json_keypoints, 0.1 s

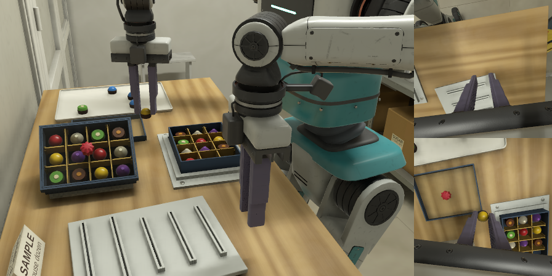R 430 -125 83, 0 -1 -100, -89 45 0, 26. L 385 339 87, 0 0 -100, 16 99 0, 28. Base. Camera 647 807 475, -33 -83 -45, -93 37 0
{"right": {"points": [429.7, -123.9, 202.8, 450.4, -135.5, 82.9, 408.9, -114.8, 82.7]}, "left": {"points": [385.1, 338.5, 207.3, 389.1, 362.5, 87.4, 381.7, 315.3, 87.2]}, "base": [0.0, 0.0, 0.000]}

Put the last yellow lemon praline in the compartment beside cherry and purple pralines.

{"right": {"points": [407.9, -77.8, 202.5, 429.0, -86.5, 82.6, 387.5, -69.6, 82.4]}, "left": {"points": [384.9, 338.7, 206.7, 389.0, 362.5, 86.8, 381.6, 315.3, 86.6]}, "base": [-0.2, 0.0, 0.000]}
